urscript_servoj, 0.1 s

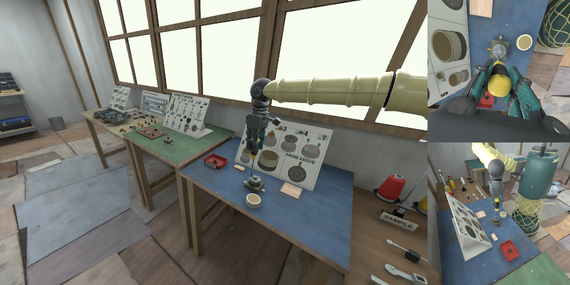R joints 128 35 61 94 -59 -84 5, 765 -146 222, 0 0 -100, -70 71 0, 31. Torso joints 494. Base. Camera 141 4 552, 89 4 -46, 5 -100 0
servoj([2.2411, 0.6055, 1.0659, 1.6416, -1.0370, -1.4607, 0.0866])
rq_move(185)
set_torso([0.494])
set_base([0.000, 0.000, 0.0000])

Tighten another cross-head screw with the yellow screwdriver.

servoj([2.2819, 0.5823, 0.9930, 1.6371, -0.9901, -1.4211, 0.5272])
rq_move(205)
set_base([0.000, 0.000, -0.0002])
